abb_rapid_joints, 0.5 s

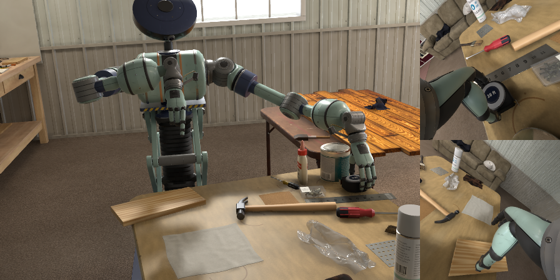R joints 94 16 -79 103 -121 97 -98, 541 28 963, 0 1 -100, 100 0 0, 66, tips 15 -8 124, 15 102 125, 6 44 74, -10 41 66. L joints 48 51 -18 47 55 -69 -18, 589 632 736, -17 -2 -98, -98 -12 17, 67, tips 15 -8 124, 21 -90 125, 4 -90 125, -12 -85 122. Torso joints 278. Camera 2137 18 1411, -95 6 -30, 8 99 -6
T_ROB_R: MoveAbsJ [94.5,16.4,-79.1,103.0,-121.2,96.7,-98.1], vmax, fine, tool0;
T_ROB_R: g_MoveTo 66.1;
T_ROB_R: Set_thumb [15.3,-8.5,123.7];
T_ROB_R: Set_index [15.4,101.6,124.6];
T_ROB_R: Set_middle [6.0,43.5,74.2];
T_ROB_R: Set_ring [-10.1,40.5,66.3];
T_ROB_L: MoveAbsJ [48.0,51.5,-18.5,46.7,55.4,-69.4,-17.5], vmax, fine, tool0;
T_ROB_L: g_MoveTo 67.0;
T_ROB_L: Set_thumb [15.1,-7.9,124.4];
T_ROB_L: Set_index [20.8,-89.9,125.3];
T_ROB_L: Set_middle [3.7,-89.9,124.9];
T_ROB_L: Set_ring [-12.4,-84.8,121.6];
Set_torso [278.2];

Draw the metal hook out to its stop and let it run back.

T_ROB_R: MoveAbsJ [90.6,22.6,-78.7,108.3,-124.1,92.6,-94.6], vmax, fine, tool0;
T_ROB_R: g_MoveTo 37.7;
T_ROB_R: Set_thumb [15.4,11.7,124.3];
T_ROB_R: Set_index [15.4,81.8,125.1];
T_ROB_R: Set_middle [5.9,43.3,74.7];
T_ROB_R: Set_ring [-10.0,40.6,66.3];
T_ROB_L: MoveAbsJ [51.1,51.0,-20.3,60.7,49.5,-79.3,-0.4], vmax, fine, tool0;
T_ROB_L: g_MoveTo 52.1;
T_ROB_L: Set_thumb [17.0,-39.7,119.5];
T_ROB_L: Set_index [20.6,-69.0,124.3];
T_ROB_L: Set_middle [4.5,-76.0,123.9];
T_ROB_L: Set_ring [-12.4,-83.8,121.6];
